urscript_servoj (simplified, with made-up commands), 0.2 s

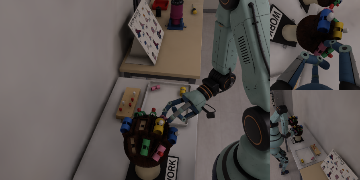R joints 66 33 144 71 71 -147, 266 -110 193, 67 63 -40, 62 -18 76, 52, tips 0 29 102, 31 18 147, -31 19 147. Torso joints 307. Base. Camera 223 491 867, 21 -73 -65, -97 -23 -5
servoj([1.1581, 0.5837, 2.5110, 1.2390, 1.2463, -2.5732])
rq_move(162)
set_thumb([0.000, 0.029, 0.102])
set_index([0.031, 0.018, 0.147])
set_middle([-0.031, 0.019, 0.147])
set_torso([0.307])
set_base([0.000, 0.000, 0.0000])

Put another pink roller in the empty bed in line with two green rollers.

servoj([1.1573, 0.5838, 2.5113, 1.2403, 1.2460, -2.5736])
rq_move(168)
set_index([0.031, 0.019, 0.146])
set_middle([-0.031, 0.020, 0.146])
set_base([0.000, 0.000, -0.0001])
